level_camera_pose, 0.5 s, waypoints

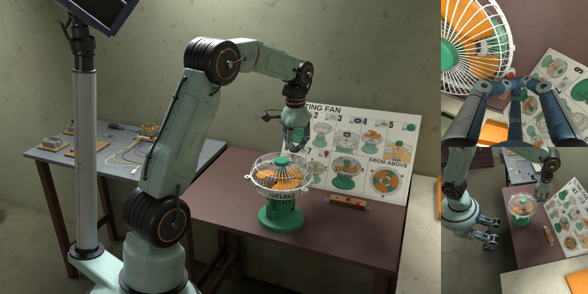R 204 599 1153, 0 100 0, 47 0 88, 0, tips 0 -3 141, 6 5 145, -4 5 145. Base. Camera 797, -2 45 89, 100 5 0
R551650538500600500547500588000t500500500i500500500m500500500 B500500500

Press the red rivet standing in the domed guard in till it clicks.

R550646537496600492547509588008t500488504i502501503m496501503
